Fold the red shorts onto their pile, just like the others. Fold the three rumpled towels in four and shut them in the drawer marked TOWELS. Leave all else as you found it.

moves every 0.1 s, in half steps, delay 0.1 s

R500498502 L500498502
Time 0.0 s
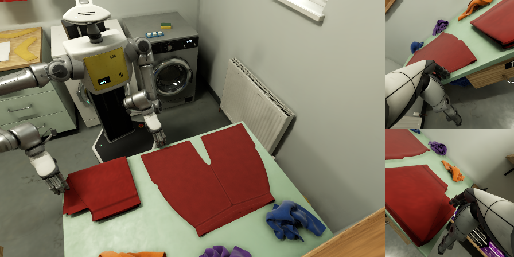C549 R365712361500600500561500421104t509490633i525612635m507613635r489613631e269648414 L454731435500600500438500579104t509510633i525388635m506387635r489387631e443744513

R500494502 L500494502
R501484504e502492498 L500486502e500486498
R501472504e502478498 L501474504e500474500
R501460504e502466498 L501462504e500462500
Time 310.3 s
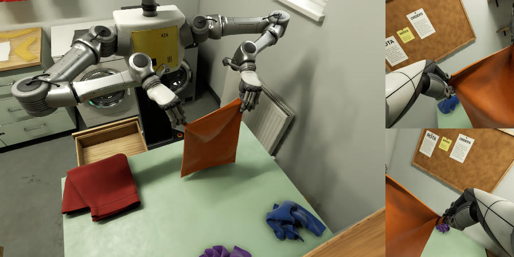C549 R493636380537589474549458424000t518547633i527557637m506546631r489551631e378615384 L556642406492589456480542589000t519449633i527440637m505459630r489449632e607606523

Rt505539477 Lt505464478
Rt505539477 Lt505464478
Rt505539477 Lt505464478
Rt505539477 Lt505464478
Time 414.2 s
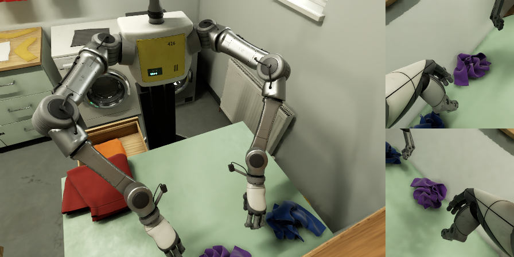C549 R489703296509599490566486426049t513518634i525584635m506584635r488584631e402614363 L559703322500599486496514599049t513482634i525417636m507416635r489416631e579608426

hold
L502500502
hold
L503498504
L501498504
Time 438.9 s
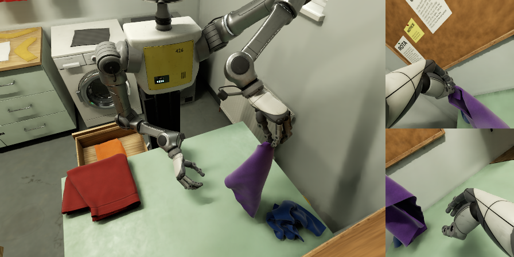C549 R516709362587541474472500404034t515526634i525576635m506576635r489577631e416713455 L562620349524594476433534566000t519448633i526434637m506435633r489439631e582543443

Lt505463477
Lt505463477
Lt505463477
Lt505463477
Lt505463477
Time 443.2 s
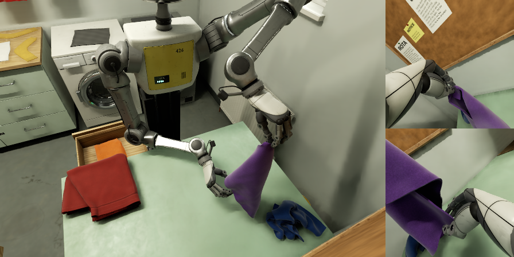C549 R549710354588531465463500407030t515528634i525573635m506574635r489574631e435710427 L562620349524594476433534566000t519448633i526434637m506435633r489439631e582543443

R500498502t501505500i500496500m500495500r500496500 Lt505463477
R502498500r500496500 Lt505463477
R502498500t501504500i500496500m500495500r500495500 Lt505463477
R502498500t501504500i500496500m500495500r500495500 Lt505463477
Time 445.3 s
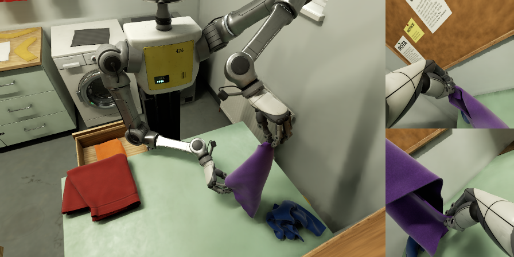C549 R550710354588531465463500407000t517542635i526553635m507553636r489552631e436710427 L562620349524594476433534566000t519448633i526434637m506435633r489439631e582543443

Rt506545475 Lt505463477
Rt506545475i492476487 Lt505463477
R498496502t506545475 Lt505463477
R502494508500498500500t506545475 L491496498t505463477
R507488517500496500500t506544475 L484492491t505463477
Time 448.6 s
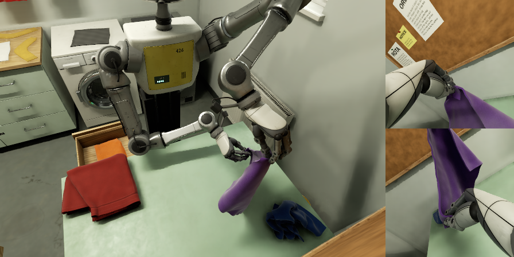C549 R566690384591541489489500401000t517543635i526554636m508554636r489552631e444701406 L556618334524594476433534566000t519448633i526434637m506435633r489439631e573545433

Rt506544475 Lt505463477
Rt506544475 Lt505463477
Rt506544475 Lt505463477
Rt506544475 Lt505463477
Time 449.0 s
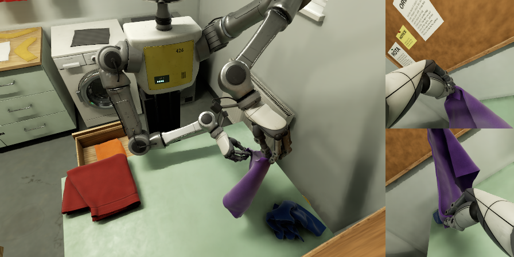C549 R566690384591541489489500401000t517543635i526554636m508554636r489552631e444701406 L556618334524594476433534566000t519448633i526434637m506435633r489439631e573545433

Rt506544475 Lt505463477
Rt506544475 Lt505463477
Rt506544475 Lt505463477
Rt506544475 Lt505463477
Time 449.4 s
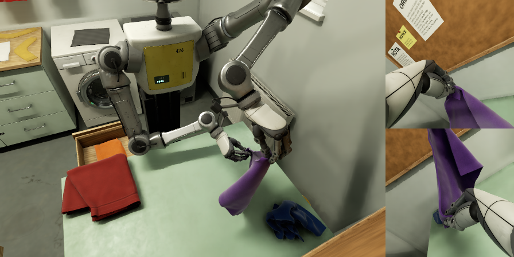C549 R566690384591541489489500401000t517543635i526554636m508554636r489552631e444701406 L556618334524594476433534566000t519448633i526434637m506435633r489439631e573545433

Rt506544475 Lt505463477
Rt506544475 Lt505463477
Rt506544475 Lt505463477
Rt506544475 Lt505463477
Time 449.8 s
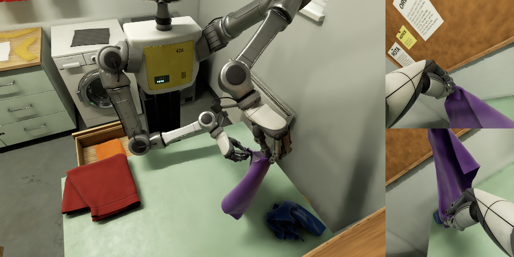C549 R566690384591541489489500401000t517543635i526554636m508554636r489552631e444701406 L556618334524594476433534566000t519448633i526434637m506435633r489439631e573545433

Rt506544475 Lt505463477
Rt506544475 Lt505463477
Rt506544475 Lt505463477
Rt506544475 Lt505463477
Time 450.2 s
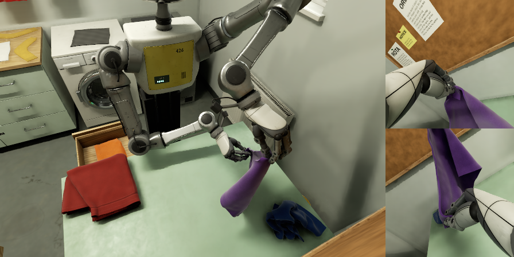C549 R566690384591541489489500401000t517543635i526554636m508554636r489552631e444701406 L556618334524594476433534566000t519448633i526434637m506435633r489439631e573545433

Rt506544475 Lt505463477
Rt506544475 Lt505463477
Rt506544475 Lt505463477
Rt506544475 Lt505463477
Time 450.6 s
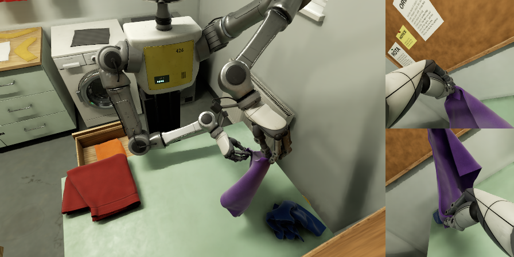C549 R566690384591541489489500401000t517543635i526554636m508554636r489552631e444701406 L556618334524594476433534566000t519448633i526434637m506435633r489439631e573545433

Rt506544475 Lt505463477
Rt506544475 Lt505463477
Rt506544475 Lt505463477
Rt506544475 Lt505463477
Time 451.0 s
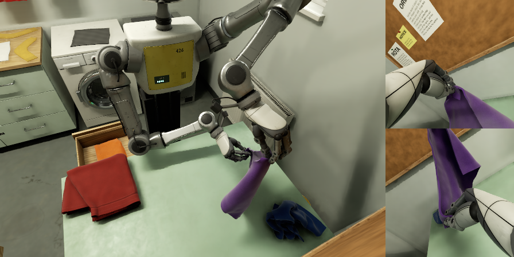C549 R566690384591541489489500401000t517543635i526554636m508554636r489552631e444701406 L556618334524594476433534566000t519448633i526434637m506435633r489439631e573545433

Rt506544475 Lt505463477
Rt506544475 Lt505463477
Rt506544475 Lt505463477
Rt506544475 Lt505463477
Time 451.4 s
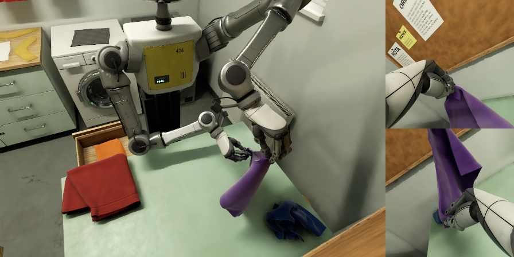C549 R566690384591541489489500401000t517543635i526554636m508554636r489552631e444701406 L556618334524594476433534566000t519448633i526434637m506435633r489439631e573545433

Rt506544475 Lt505463477
Rt506544475 Lt505463477
Rt506544475 Lt505463477
Rt506544475 Lt505463477
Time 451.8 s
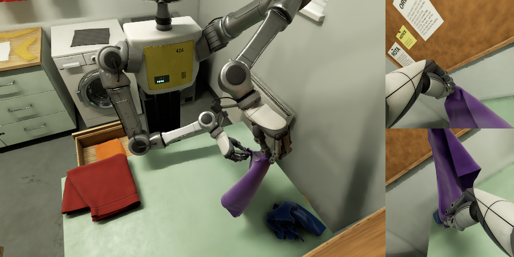C549 R566690384591541489489500401000t517543635i526554636m508554636r489552631e444701406 L556618334524594476433534566000t519448633i526434637m506435633r489439631e573545433

Rt506544475 Lt505463477
Rt506544475 Lt505463477
Rt506544475 Lt505463477
Rt506544475 Lt505463477
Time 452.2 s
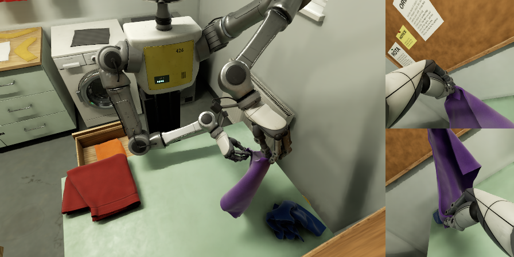C549 R566690384591541489489500401000t517543635i526554636m508554636r489552631e444701406 L556618334524594476433534566000t519448633i526434637m506435633r489439631e573545433

Rt506544475 Lt505463477
Rt506544475 Lt505463477
Rt506544475 Lt505463477
Rt506544475 Lt505463477
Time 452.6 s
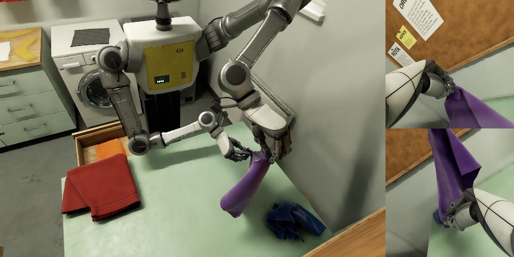C549 R566690384591541489489500401000t517543635i526554636m508554636r489552631e444701406 L556618334524594476433534566000t519448633i526434637m506435633r489439631e573545433

Rt506544475 Lt505463477
Rt506544475 Lt505463477
Rt506544475 Lt505463477
Rt506544475e506510497 Lt505463477e496510501
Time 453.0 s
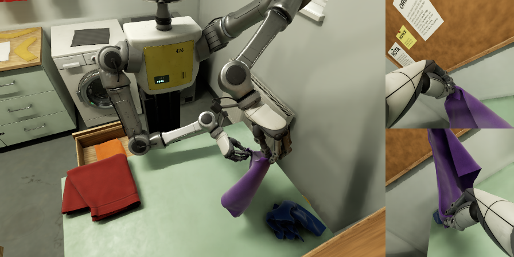C549 R566690384591541489489500401000t517543635i526554636m508554636r489552631e444701406 L556618334524594476433534566000t519448633i526434637m506435633r489439631e573545433

R494492503t506544475 L500498502t505463477
R489482506498498502500t506544475 L506496501t505463477
R483470509499496506500t506544475 L514494499t505463477
R478464512498494509500t506544475e496490480 L520498500500502500500t505463477
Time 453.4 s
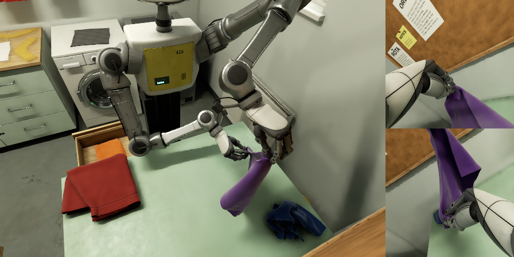C549 R565688385590542490489499401000t517543635i526554636m508554636r489552631e444703406 L557618334524594476433534566000t519448633i526434637m506435633r489439631e573546434

R472456514498492509500t506544475e497488474 L524498499t505463477
R471452516498492511500t506544475e499488476 L526498499t505463477
R471450516498492511500t506544475e504488477 L526500499500502500500t505463477
R471450516496492511500t506544475e506486476 L526498499t505463477
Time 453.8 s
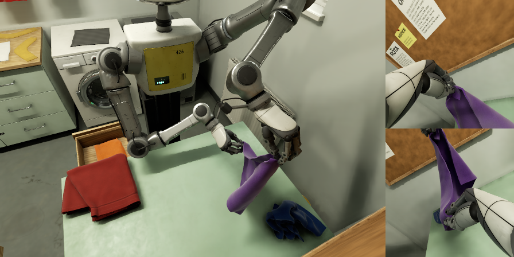C549 R560679388587548494495497400000t517544635i526554636m508554636r489552631e443701402 L562618333524594476434534567000t519448633i526434637m506435633r489439631e577547435

R471452516496492511500t506543475e508486478 L526498499500502498500t505463477
R472454516498492511500t506543475e510484480 L524496499t505463477
R478462512500494508500t506543475e509486482 L520498500498502500500t505463477
R483470509499494506500t506543475e507488484 L514496499t505463477
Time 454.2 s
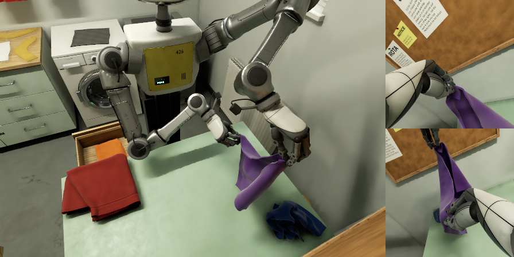C549 R554670391584554498501495400000t517544635i526554636m508554636r489552631e445698398 L568618333524594476435534568000t519448633i526434637m506435633r489439631e580548437

R489482506t506543475 L508498500t505463477
Rt506543475 Lt505463477
Rt506543475 Lt505463477
Rt506543475 Lt505463477
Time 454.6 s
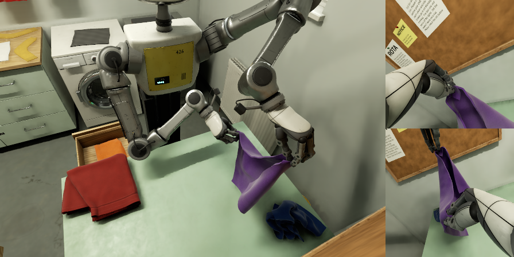C549 R552667392583556499503495400000t517544635i526554636m508554636r489552631e446697396 L570618333523594475435534568000t519448633i526434637m506435633r489439631e582548438

Rt506543475 Lt505463477
Rt506543475 Lt505463477
Rt506543475 Lt505463477
Rt506543475 Lt505463477
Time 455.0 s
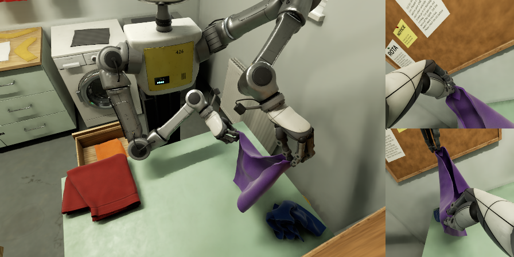C549 R553667392583556499503495400000t517544635i526554636m508554636r489552631e446697396 L570618333523594475435534568000t519448633i526434637m506435633r489439631e582548438

Rt506543475 Lt505463477
R494496501498500500500t506543475 L498498502t505463477
R485490495496498503500t506543475 L505498505t505463477
R473482489495496507500t506543475 L516500509500502500500t505463477
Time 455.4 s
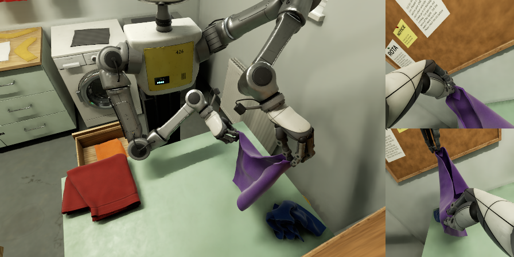C549 R552667392583556499503495400000t517544635i526554636m508554636r489552631e446697396 L570618333523594475435534568000t519448633i526434637m506435633r489439631e582548438

R460476483494492511500t506543475 L525502515t505463477
R451470479491492514500t506543475e477478456 L532504520498502502500t505463477
R444466474489490514500t506543475e474470450 L535506522498504502500t505463477
R444464472489490516500t506543475e471468447 L537508523498504502500t505463477
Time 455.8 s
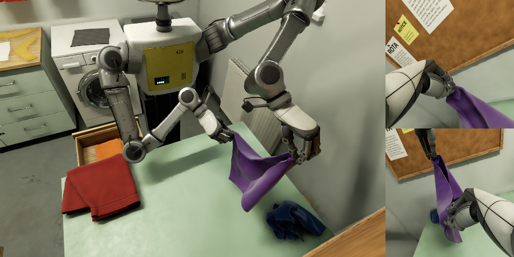C549 R544663387578563500508490401000t517544635i526554636m508554636r489552631e443694390 L576619335522594474436534569000t519448633i526434637m506435633r489439631e587550442

R444466472489490518500t506543475e472466449 L535508524498504502500t505463477e542526528
R448468474489490518500t506543475e472464450 L533510524t505463477e548536527
R450470473489490516500t506543475e468464453 L533512524498504502500t505463477
R452472473487488517500t506543475 L531512524t505463477
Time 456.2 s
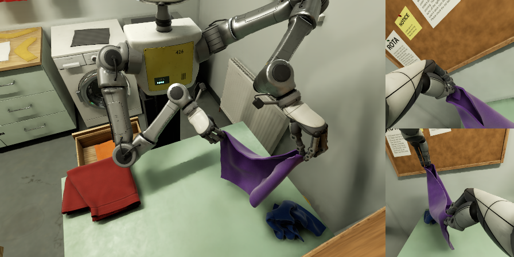C549 R532656381570572500517484403000t517544635i526554636m508554636r489552631e437687380 L584622340520594473437534570000t519448633i526434637m506435633r489439631e596554448

R454474474487488517500t506543475 L527512523496504503500t505463477
R456476474489490516500t506543475e477474474 L525512524t505463477
R462478471489492514500t506543475e494504503 L523516524498504502500t505463477
R467480468487492515500t506543475e506522521 L521516526498506502500t505463477
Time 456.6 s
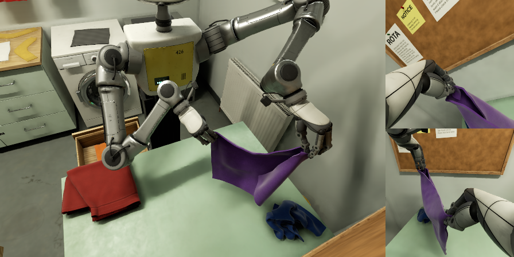C549 R524652376562579499526479406000t517544635i526554636m508554636r489552631e431681372 L590624344518594471439534571000t519448633i526434637m506435633r489439631e602559455

R472482461484492513500t506543475e493506505 L520520531496506503500t505463477
R475484454484492513500t506543475 L517522533496504503500t505463477
R477484445486494513500t506543475 L513522534498504502500t505463477e529532531
R480484441486494511500t506543475 L509524537498504502500t505463477e533540534
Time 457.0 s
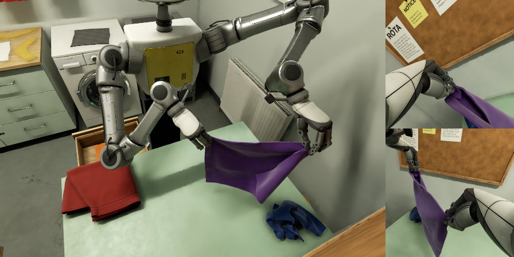C549 R518649368554584495534473410000t517544634i526554636m508554636r489552631e429681373 L594629349515594468441534573000t519448633i526434637m506435632r489439631e608563462

R485484436486492511500t506543475 L508526541499504504500t505463477
R491484432484492511500t506543475 L508528543499506504500t505463477
R494486428484492511500t506543475 L505528544496506503500t505463476
R496490425486492511500t506543475 L503530544496504503500t505463476
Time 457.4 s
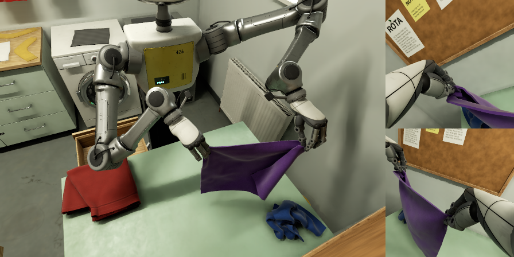C549 R515646352545588488542467416000t517544634i526554636m508554636r489552631e421674366 L597635358512593467443534575000t519448633i526434637m506435632r489439631e614570471

R500492427488494511500t506543475 L500528543498504502500t505463477
R501494433488494511500t506543475 L497528539500504502500t505463477
R502496447489494508500t506542476 L496522533498504502500t505463477
R501496461491496504500t506542476 L497516525t505463477
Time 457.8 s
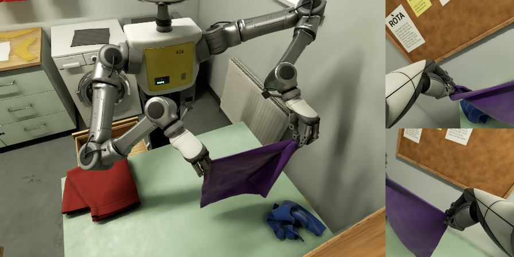C549 R515645337538591483550464421000t518545634i526554636m508554637r489552631e417667362 L597641366510593465445534576000t519448633i526434637m506436632r489439631e618575479

R498496480t506542476 L499508515500502502500t505463477
Rt506542476 Lt505463477
Rt506542476 Lt505463477
Rt506542476 Lt505463477
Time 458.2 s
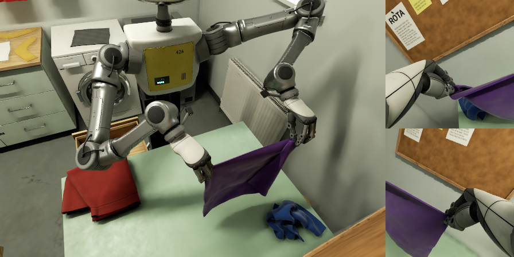C549 R516644333537591480551462423000t518545634i526554636m508554637r489552631e415665361 L596643369508593464445534577000t519448633i526434637m506436632r489439631e619577482

Rt506542476 Lt505463477
Rt506542476 Lt505463477
Rt506542476 Lt505463477
Rt506542476 Lt505463477
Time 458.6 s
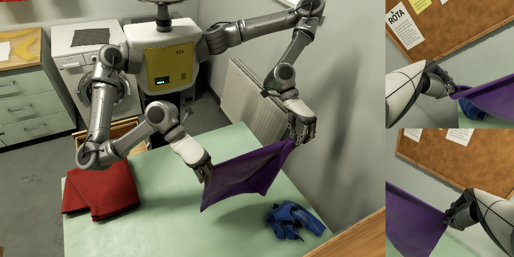C549 R516644333538591480551462423000t518545634i526554636m508554637r489552631e415666361 L596643369508593464445534577000t519448633i526434637m506436632r489439631e619577482

Rt506542476 Lt505463477
Rt506542476 Lt505463477
Rt506542476 Lt505463477
Rt506542476 Lt505463477
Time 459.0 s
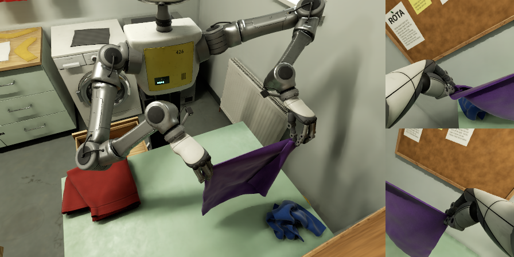C549 R516644333538591480551462423000t518545634i526554636m508554637r489552631e415666361 L596643369508593464445534577000t519448633i526434637m506436632r489439631e619577482

Rt506542476 Lt505463477
Rt506542476 Lt505463477
Rt506542476 Lt505463477
Rt506542476 Lt505463477
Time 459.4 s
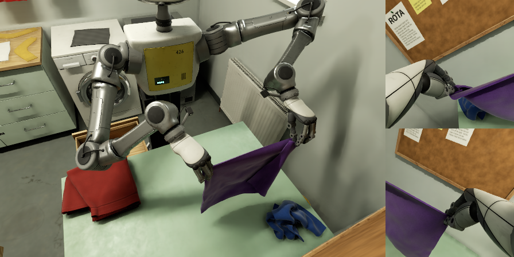C549 R516644333538591480551462423000t518545634i526554636m508554637r489552631e415666361 L596643369508593464445534577000t519448633i526434637m506436632r489439631e619577482

Rt506542476 Lt505463477
Rt506542476 Lt505463477
Rt506542476 Lt505463477
Rt506542476 Lt505463477
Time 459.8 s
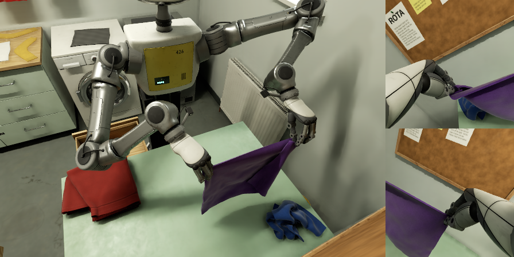C549 R516644333538591480551462423000t518545634i526554636m508554637r489552631e415666361 L596643369508593464445534577000t519448633i526434637m506436632r489439631e619577482

Rt506542476 Lt505463477
Rt506542476 Lt505463477
R496498503500498502500t506542476 L500498502500500500500t505463477
R499492504501494504500t506542476 L498504502498502502500t505463477
R499486506499488504500t506542476 L496510503499506504500t505463477
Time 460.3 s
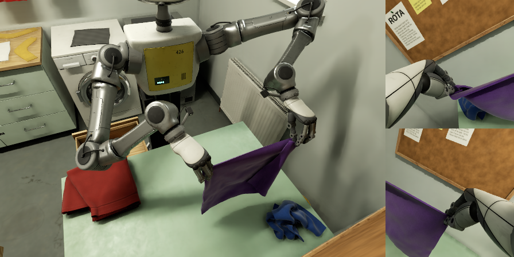C549 R516644333537591481552462423000t518545634i526554636m508554637r489552631e416665361 L596643369507593464445534577000t519448633i526434637m506436632r489439631e619577482

R502480508499482506500t506542476 L494516503498508509500t505463477
R504476509498478511500t506542476 L493522504498510513500t505463477
R504474509498474513500t506542476 L491524504496512513500t505463477
R506472509498472513500t506542476 L489526504497514515500t505463477e506518509
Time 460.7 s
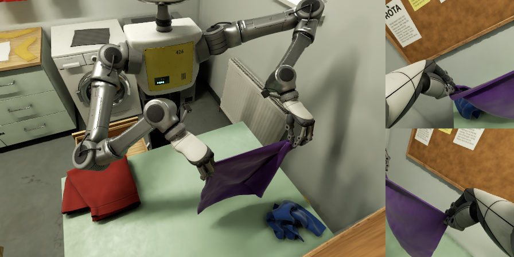C549 R517641334534593484562465430000t518545634i526554636m508554637r489552631e415660358 L595647369500593463447531579000t519448633i526434637m506436632r489439631e620580484

R506474511500472510500t506542476 L487528505497514515500t505463477e505516505
R506474511500472510500t506542476 L486528503497514515500t505463477e507520505
R506474511498472513500t506542476 L486528503495514515500t505463477e507522503
R506476511498472513500t506542476 L486526501495514515500t505463477e506524501
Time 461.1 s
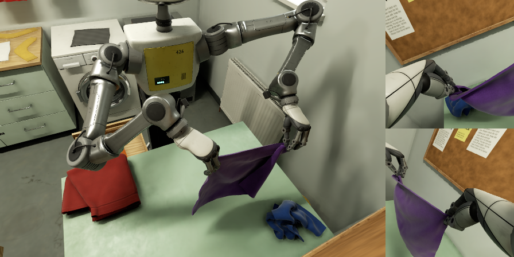C549 R518636336529595489577470444000t518545634i526554636m508554637r489552631e415652354 L592653370487592462452528583000t519448633i526434637m506436632r489439631e621584486

R506476511498472513500t506542476 L486528501497514515500t505463477
R506478511498474513500t506542476 L486528501497512515500t505463477
R508478511498472513500t506542476 L484528501495512517500t505463477
R508480511498472511500t506542476 L484528503497514517500t505463477
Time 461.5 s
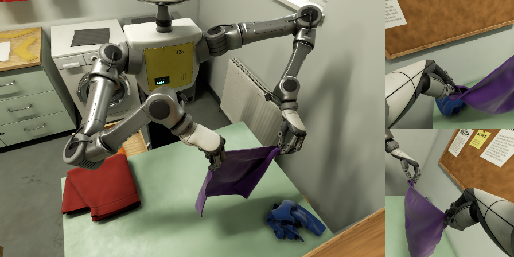C549 R520632338521597493589478460000t518545634i526554636m508554637r489552631e417643351 L589659370474589461458526587000t519448633i525434637m506436632r489439631e622589487

R506480511494474509500t506542476 L484530503499514515500t505463477
R506482511491474508500t506542476 L484528501499512515500t505463477
R504484511489474508500t506542476 L482528501499510516500t505463477
R507482513487474507500t506542476 L482528500501510516500t505463477
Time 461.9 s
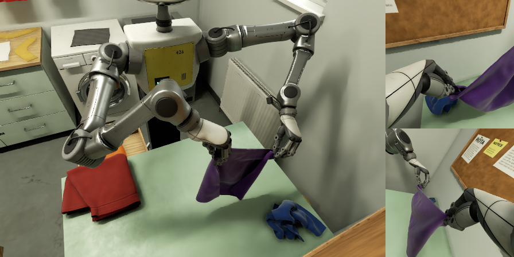C549 R522628340515599492596484479000t518545634i526554636m508554637r489552631e420637349 L586666370461585463463522590000t519448633i525434637m506436632r489439631e624596488

R507482513485474507500t506542476 L482530500501512516500t505463477
R507484513487474507500t506542476 L484530499501512516500t505463477
R504486511487474509500t506542476 L482530501501512516500t505463477
R504484511487474507500t506542476 L482528501501510514500t505463477
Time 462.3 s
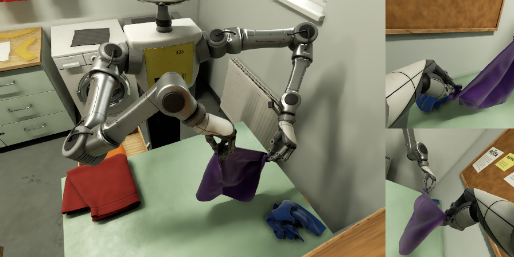C549 R524625342512598485599488499000t518545634i526554636m508554637r489552631e423631348 L582672370449580468468517593000t519448633i525434637m506436632r489439631e626606487

R506484511487474507500t506542476 L482528500499510515500t505463477
R507486513487474507500t506542476 L482530500499510515500t505463477
R507486513487476509500t506542476 L480532500501510516500t505463477
R507488513487474509500t506542476 L480532500501510516500t505463477
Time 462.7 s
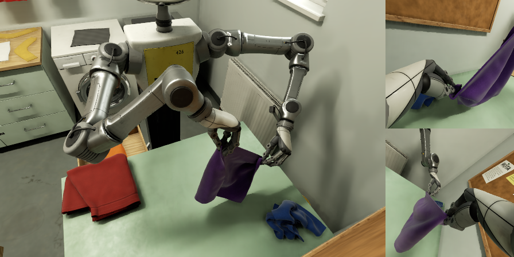C549 R526623344510597478598494519000t518545634i526554636m508555637r489552631e426626348 L578678370439574473474514596000t519448633i525434637m506436632r489439631e626618487

R504488511487474509500t506542476 L479530498501512514500t505463477
R504488511487474507500t506542476 L480530500501512514500t505463477
R504488511489476506500t506542476 L482528500501510514500t505463477
R504490509491480506500t506542476 L484528499500508512500t505463477
